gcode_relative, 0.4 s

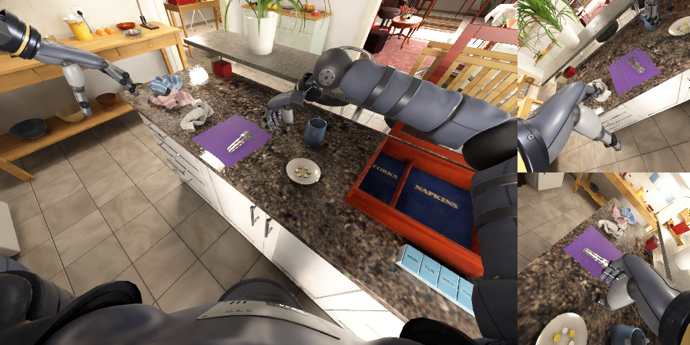R 564 -6 144, 1 0 -100, 54 84 1, 27, tips 15 26 124, 21 68 125, 4 68 126, -12 68 121, -28 70 109. L 500 420 254, 0 0 -100, -85 52 0, 96, tips 15 12 123, 21 -106 124, 4 -106 125, -13 -107 122, -28 -104 102. Base. Head 6 52. Camera 126 8 484, 62 6 -78, 10 -100 0

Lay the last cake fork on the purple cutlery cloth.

T1 G91 G1 X-40.7 Y-79.7 Z2.2 A0.1 B0.1 C-1.6 S27.5
